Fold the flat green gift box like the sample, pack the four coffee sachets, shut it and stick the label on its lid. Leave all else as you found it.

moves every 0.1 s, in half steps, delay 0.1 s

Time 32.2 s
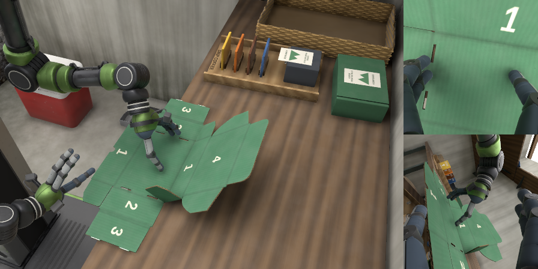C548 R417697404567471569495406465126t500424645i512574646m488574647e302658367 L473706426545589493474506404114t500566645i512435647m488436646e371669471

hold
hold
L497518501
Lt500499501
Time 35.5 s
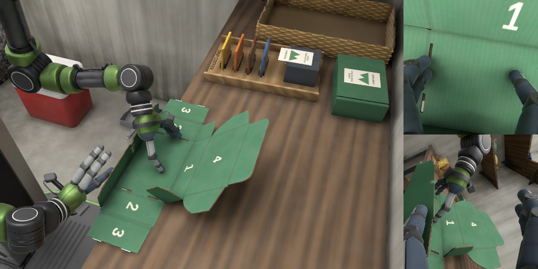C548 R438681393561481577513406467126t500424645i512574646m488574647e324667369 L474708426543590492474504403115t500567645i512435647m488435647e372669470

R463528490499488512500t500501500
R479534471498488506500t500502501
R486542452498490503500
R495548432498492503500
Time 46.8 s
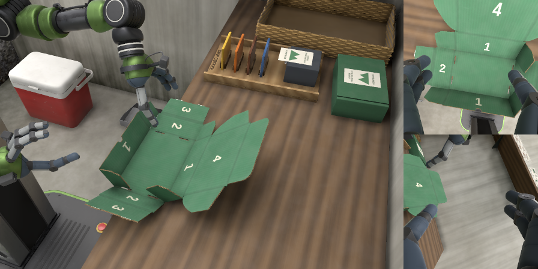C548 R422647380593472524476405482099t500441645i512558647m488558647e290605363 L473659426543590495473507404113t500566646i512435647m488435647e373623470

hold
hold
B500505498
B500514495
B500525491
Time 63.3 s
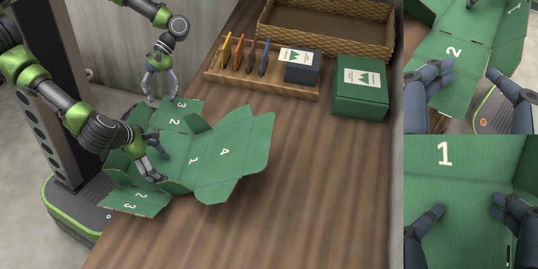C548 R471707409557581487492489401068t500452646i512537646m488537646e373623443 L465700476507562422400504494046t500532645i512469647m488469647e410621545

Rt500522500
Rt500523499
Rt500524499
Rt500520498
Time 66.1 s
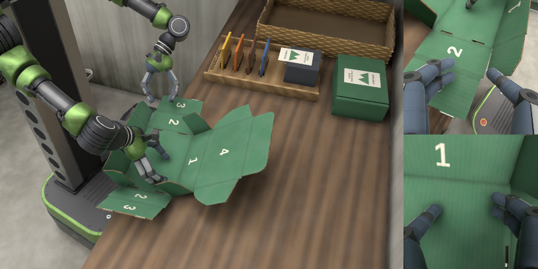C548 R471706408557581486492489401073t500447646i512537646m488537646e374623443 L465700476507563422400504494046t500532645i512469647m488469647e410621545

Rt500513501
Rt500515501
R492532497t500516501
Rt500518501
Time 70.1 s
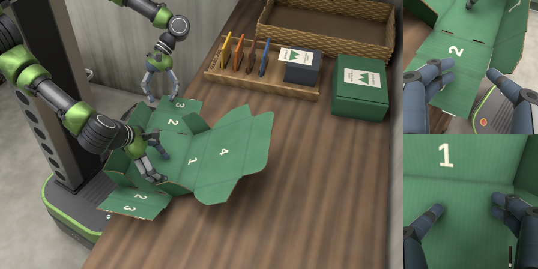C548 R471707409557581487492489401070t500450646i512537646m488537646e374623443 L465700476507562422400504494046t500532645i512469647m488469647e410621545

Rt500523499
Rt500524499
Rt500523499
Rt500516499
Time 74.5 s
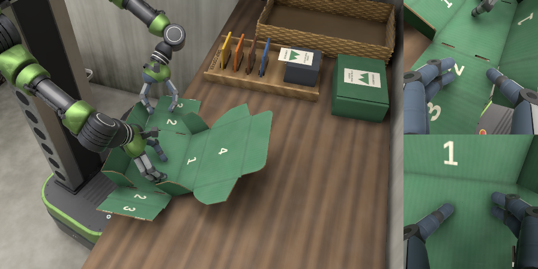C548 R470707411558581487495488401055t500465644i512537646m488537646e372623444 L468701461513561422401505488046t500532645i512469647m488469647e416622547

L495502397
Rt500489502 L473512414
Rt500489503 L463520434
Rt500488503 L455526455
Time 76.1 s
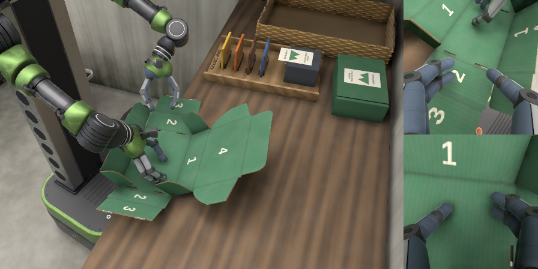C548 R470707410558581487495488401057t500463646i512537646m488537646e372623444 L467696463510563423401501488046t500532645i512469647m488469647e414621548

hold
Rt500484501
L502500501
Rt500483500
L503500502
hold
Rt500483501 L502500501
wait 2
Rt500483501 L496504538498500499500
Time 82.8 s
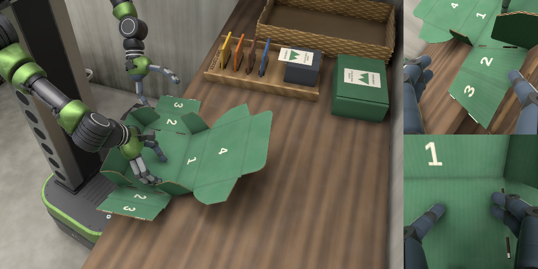C548 R468707407556580481482489402068t500452646i512537646m488537646e370623445 L466695475563535431431567471117t500567646i512433647m488433647e405612575

Rt500508501
Rt500510501 L499502497
Rt500511500 Lt500501500
Rt500513500
Rt500514500
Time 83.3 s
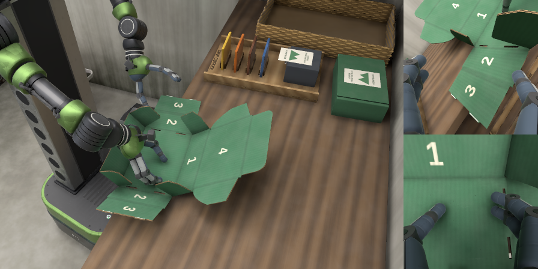C548 R468707408556580481483489402066t500454646i512537646m488537646e370623445 L466695475564535431432568471126t500572645i512429647m488429647e405612576

Rt500515500
Rt500516500
Rt500517499
Rt500517499
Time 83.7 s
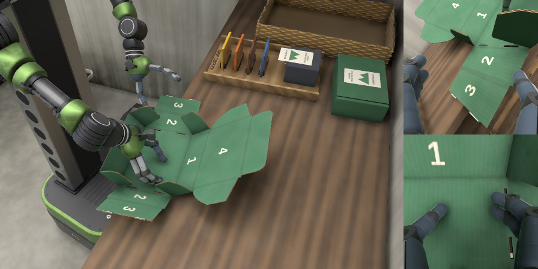C548 R468707408556581481483489402062t500458646i512537646m488537646e370623445 L466695476564535431432568471126t500572645i512429647m488429647e405612576

Rt500513499
Rt500507500
Rt500502501
Rt500498502
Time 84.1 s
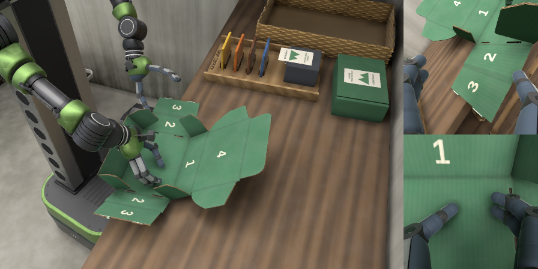C548 R468707408556581480483488402048t500472644i512537646m488537646e370623445 L465695475564535431432568471126t500572645i512429647m488429647e405612576

Rt500496502
Rt500493503
Rt500491503
Rt500489503
Rt500488503
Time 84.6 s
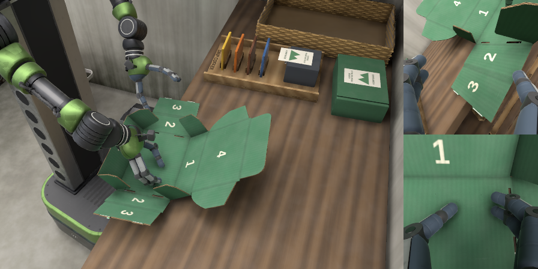C548 R468707407556581479483487402048t500472644i512537646m488537646e370623445 L465695475564535431432568471126t500572645i512429647m488429647e405612576

Rt500487502
Rt500485502
Rt500484502
Rt500483502
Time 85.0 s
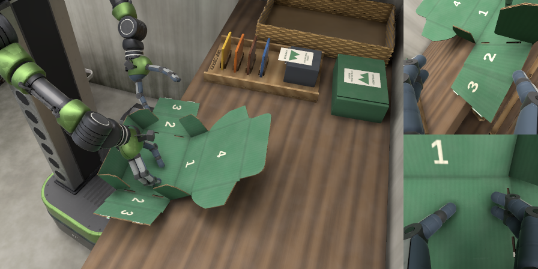C548 R467707407556580479483487402051t500469645i512537646m488537646e370623445 L465695475564535431432568471126t500572645i512429647m488429647e405612576

Rt500481502 L494520494500504500500
Rt500480502 L480556484500514500500
Rt500479502 L481570478500518500500
Rt500478501 L501558474500516500500
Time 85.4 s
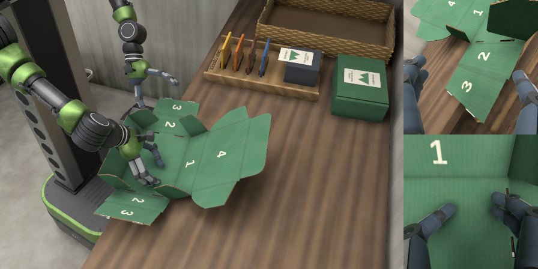C548 R467707407556580479483487402052t500468645i512537646m488537646e370623445 L463702473560535428431568475126t500572645i512429647m488429647e408614573

Rt500477501 L529528479
Rt500476501 L554504484
Rt500476501 L554480491500504500500
Rt500475501 L538458497497508493500
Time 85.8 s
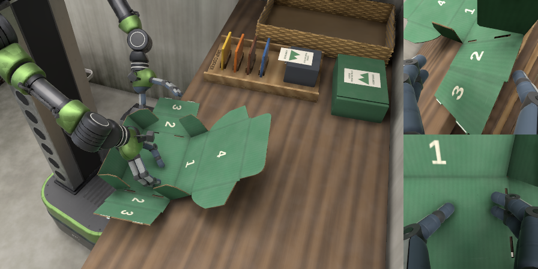C548 R467707406556580479483487402053t500467645i512537646m488537646e370623445 L469704470557534425430568478126t500572645i512429647m488429647e406617564

Rt500474500 L517442500495510489500
Rt500476500 L507430497493512488500
L502428487493512488500
Rt500485500 L498434474495510489500t500498501
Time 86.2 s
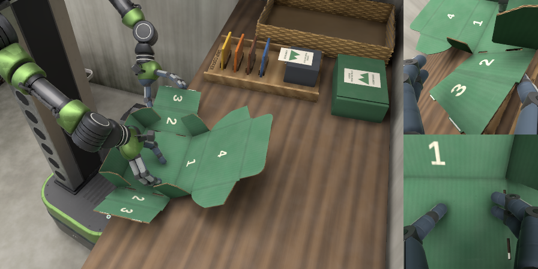C548 R468706407556580480483488402066t500454645i512537646m488537646e370623445 L471695470554529421433571480126t500573645i512429647m488429647e402616563

Rt500490500 L498448460495510489500
Rt500495501 L497460447497510491500
Rt500499501 L495472443499510487500t500496502
Rt500502501 L490478443501512481500
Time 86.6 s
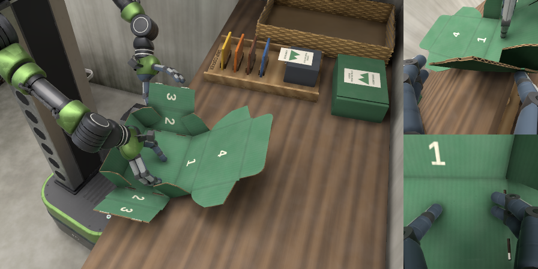C548 R468707407556580481483489402071t500449646i512537646m488537646e370623445 L470686462550524417437576484126t500574645i512429647m488429647e404615567

Rt500505501 L490484450501512481500t500496502
Rt500507501 L494490459500508486500t500496501
Rt500509501 L500500483498500499500
Rt500510501 L508508513498492513500
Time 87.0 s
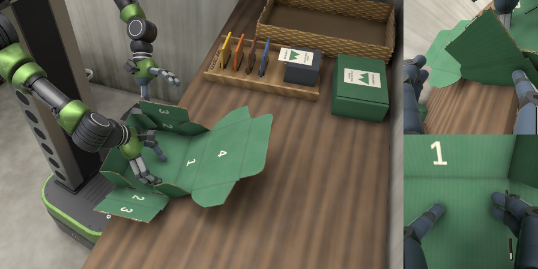C548 R468707408556581481483489402069t500451645i512537646m488537646e370623445 L468684456548521415443581488125t500572646i512429647m488429647e409616568

Rt500512501 L512516539498486521500t500499500
Rt500513501 L509526554497486519500
Rt500515501 L501532559498490513500t500499500i500502501m500502501
Rt500516501 L495534557497494508500t500501499i500501500m500501500
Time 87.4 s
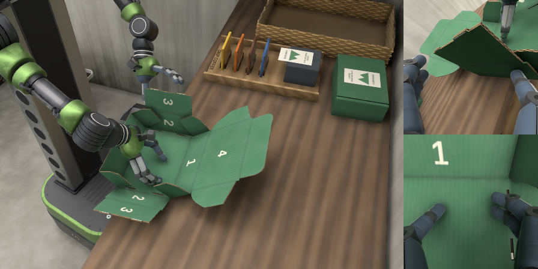C548 R468707408556581482483490402067t500453646i512537646m488537646e370623445 L470687464551525418436575482123t500570646i512429647m488429647e403615567

Rt500517500 L474528550499496504500t500499500i500502500m500502500
Rt500519500 L441522537t500492502i500507502m500507502
Rt500516499 L430502525t500482504i500513503m500514503
Rt500511500 L447474515t500499499i500502499m500502499
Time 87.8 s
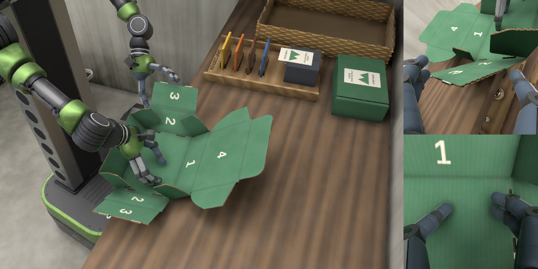C548 R468707408556581481483489402055t500465645i512537646m488537646e370623445 L464691471552525418435573481115t500566647i512433648m488433648e399613569

Rt500506500 L474450506t500503499i500498499m500498499
Rt500500501 L487438501t500493500i500505500m500505500
Rt500496502 L499446494501496506500t500501498i500500499m500500499
Rt500492502 L512468486500488517500t500500498i500502499m500502499
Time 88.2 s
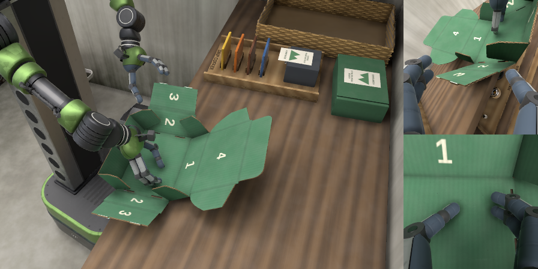C548 R468707407556581480483487402045t500475644i512537646m488537646e370623445 L458683473552526419434573481103t500559648i512438648m488439648e401609580

Rt500489503 L527486477503480528500t500502498i500500499m500501499
Rt500487503 L534498475503476536500i500502499
Rt500485503 L537502474503474538500t500495500i500503500m500504500
Rt500483502 L536504476503472538500i500504500m500504500
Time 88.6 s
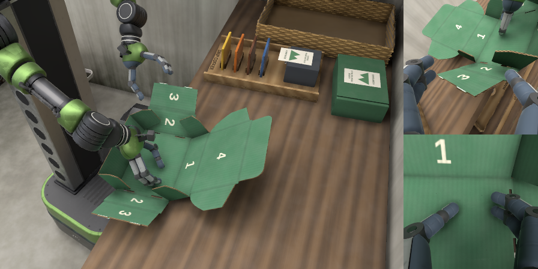C548 R468707407556580479483486402047t500473644i512537646m488537646e370623445 L462680470556535425426562474103t500560646i512440647m488441647e401609580

Rt500481502 L534502475503472538500t500495500i500504500m500504500
Rt500479502 L533500472503474536500t500496500i500504500m500504500
Rt500478502 L533500472503474536500t500495500i500504500m500504500
Rt500477502 L533500472504474537500t500495500i500504500m500504500
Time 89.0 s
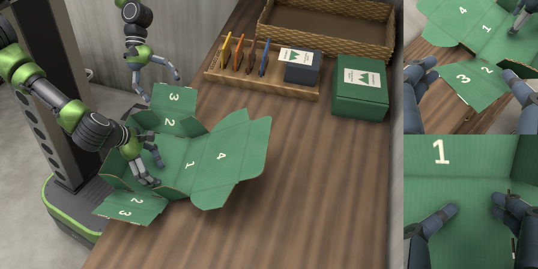C548 R467707406556580479483486402049t500471644i512537646m488537646e370623445 L468681465558550436419544461092t500554646i512445647m488446647e404613573

Rt500475502 L532500471503472538500t500495500i500504500m500504500
Rt500474502 L532502471504472537500t500495500i500504500m500504500
Rt500472501 L532502471504472537500t500495500i500504500m500504500
Rt500472501 L531502472504472537500t500495500i500504500m500504500
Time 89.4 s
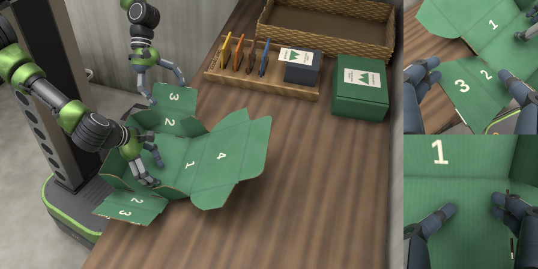C548 R467707406556580479483486402054t500466645i512537646m488537646e370623445 L473681461556562445418529450083t500549646i512449647m488450647e407616568

Rt500476500 L532502474504472537500t500495500i500510500m500509500
L531504475505472535500t500495500i500505500m500504500
Rt500485500 L531504475505472535500t500495500i500510500m500505500
Rt500490500 L531506475505472535500t500495500i500505500m500505500
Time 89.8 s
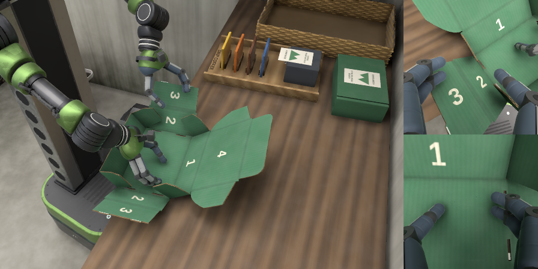C548 R468706407556580480483488402069t500451646i512537646m488537646e370623445 L478682457549575456423513438070t500543646i512456647m488456647e412619561

Rt500495501 L530506477507470536500t500495500i500505500
Rt500500501 L532506478507470536500t500495500i500505500m500505500
Rt500503501 L531504480507472536500t500495500i500505500m500505500
Rt500505501 L531504480507472536500t500495500i500505500m500505500
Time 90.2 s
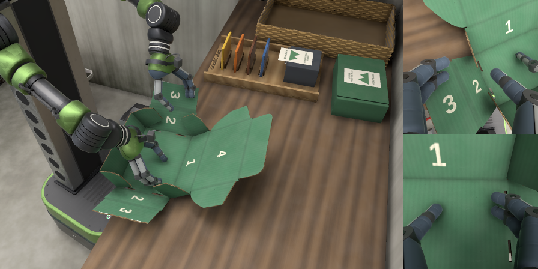C548 R468707407556580481483489402071t500449646i512537646m488537646e370623445 L483683454537587467435499424057t500537646i512463647m488462647e419622550

Rt500508501 L532502478507472536500t500495500i500505500m500505500
Rt500510501 L530502477508472534500t500495500i500505500m500505500
Rt500511501 L531500475508472534500t500495500i500505500m500505500
Rt500513501 L530500474508474534500t500495500i500505500m500505500
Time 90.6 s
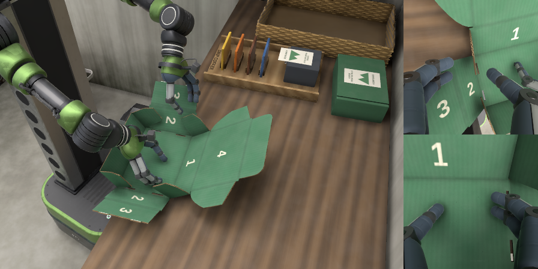C548 R468707408556581481483490402069t500451645i512537646m488537646e370623445 L487684451525594475448491415047t500532646i512468647m488467647e424623544

Rt500514501 L530500474507472536500t500495500i500506500m500506500
Rt500516500 L530498474510472536500t500496500i500506500m500506500
Rt500517500 L523498480507478529500t500497500m500506500
Rt500519500 L515498486505486518500t500494499i500505499m500505499
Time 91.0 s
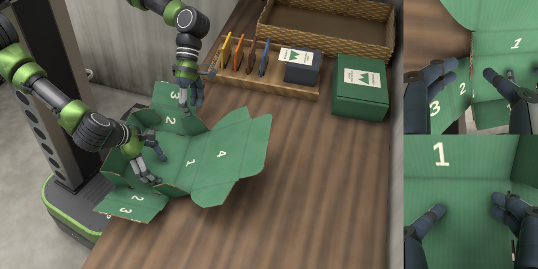C548 R468707408556581482483490402063t500457645i512537646m488537646e370623445 L492684447507598483466486407034t500526646i512475647m488474647e434623533

Rt500516500 Lt500499500i500501500m500502500
hold
hold
Rt500500501
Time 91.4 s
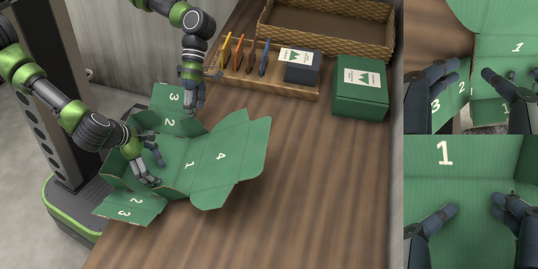C548 R468707407556581480483488402047t500473644i512537646m488537646e370623445 L493684446504599484469486406031t500524646i512476647m488476647e436623532

Rt500496502
Rt500492502
Rt500489502
Rt500487502 L498502499
Rt500485503
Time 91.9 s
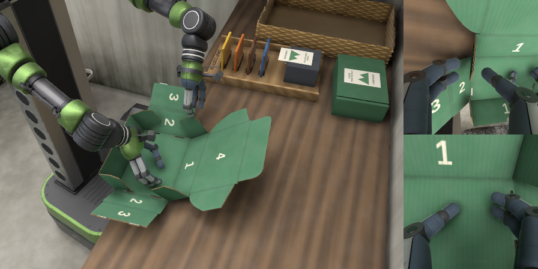C548 R468707407556581479483487402046t500474644i512537646m488537646e370623445 L493684446504599484469486406032t500525646i512476647m488476647e436623532

Rt500483503
Rt500482503
Rt500480503 L500500500
Rt500478502
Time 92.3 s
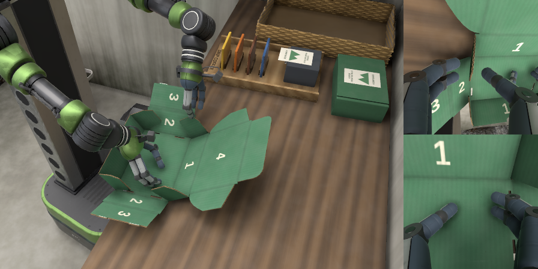C548 R468707406556580479483486402049t500471644i512537646m488537646e370623445 L493684446504599484469486406032t500525646i512476647m488476647e436623532

Rt500476502
Rt500475502
Rt500474502
Rt500473501 L501504498t500499500i500501500m500501500
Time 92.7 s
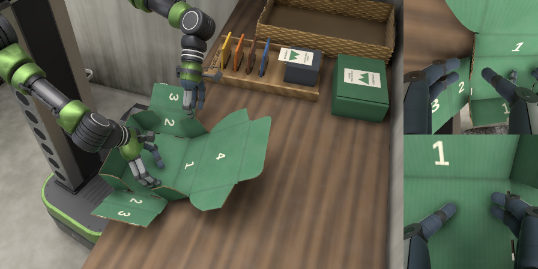C548 R468707406556580479483486402050t500470644i512537646m488537646e370623445 L493684445504599484469486406032t500525646i512476647m488476647e436623532

Rt500471501 L504516493502502501500t500494499i500505499m500505499
Rt500473500 L506528487503504502500t500496500i500505500m500505500
L508536484t500496499i500504499m500504499
Rt500483500 L508538484503502502500t500500501i500501500m500501500
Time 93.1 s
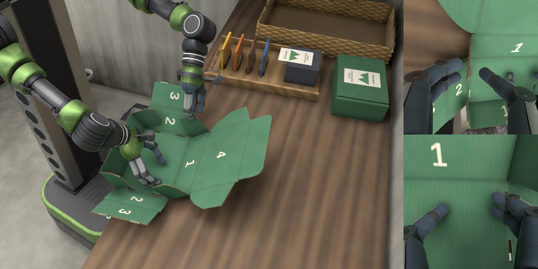C548 R468706407556580480483488402067t500453646i512537646m488537646e370623445 L493687444503599485468487406023t500520645i512480646m488480647e438622529

Rt500488500 L506538487t500498500i500501500m500501500
Rt500493500 L503538492t500494498i500504499m500505499
Rt500498501 L501536496t500495500i500504500m500504500
Rt500501501 L499532497t500496500i500504500m500504500
